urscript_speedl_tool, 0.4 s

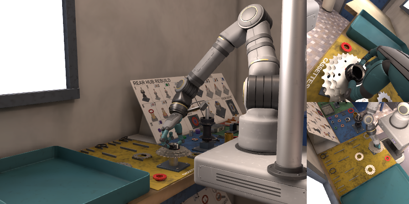R 61 280 965, 10 99 -14, -77 -2 -64, 24, tips 13 14 91, 14 63 92, 5 38 53. Camera 1147, 0 13 99, 100 1 0

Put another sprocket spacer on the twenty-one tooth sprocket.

speedl(in_tool([0.000, 0.001, 0.001, 0.00, 0.00, 0.00]), a=5)
rq_move(166)
set_thumb([-0.002, -0.015, 0.001])
set_index([-0.003, 0.019, 0.002])
set_middle([0.000, -0.002, 0.006])
